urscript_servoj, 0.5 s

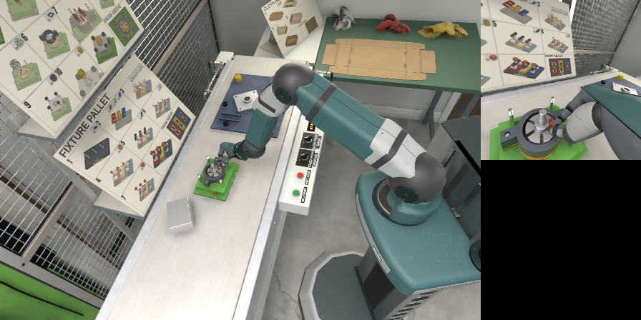R joints 45 60 102 -28 43, 523 -409 87, 48 10 -87, 21 -98 0, 0, tips 15 39 124, 16 54 126, 7 45 63. Torso joints 866. Base. Camera 425 347 1077, 1 -61 -79, -98 13 -12
servoj([0.7783, 1.0497, 1.7772, -0.4893, 0.7569])
rq_move(255)
set_thumb([0.015, 0.039, 0.124])
set_index([0.016, 0.054, 0.126])
set_middle([0.007, 0.045, 0.063])
set_torso([0.866])
set_base([0.000, 0.000, 0.0000])

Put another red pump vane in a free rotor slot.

servoj([0.7771, 1.0607, 1.7586, -0.4704, 0.7359])
set_thumb([0.018, 0.051, 0.120])
set_index([0.018, 0.043, 0.121])
set_base([0.000, 0.000, -0.0002])
